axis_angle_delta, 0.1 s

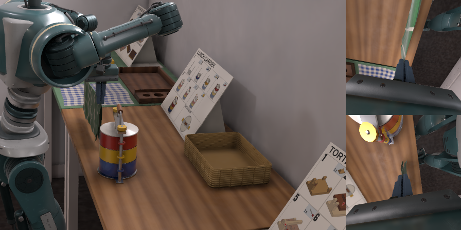R 252 -3 1033, 1 0 -100, -98 19 -1, 2. L 301 269 1031, 0 0 -100, -98 20 0, 2. Base. Camera -431 -1652 1668, 48 80 -35, 87 -48 8

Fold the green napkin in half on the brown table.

right position: 0.0 0.0 0.0; gripper: 0.0
left gripper: 0.5
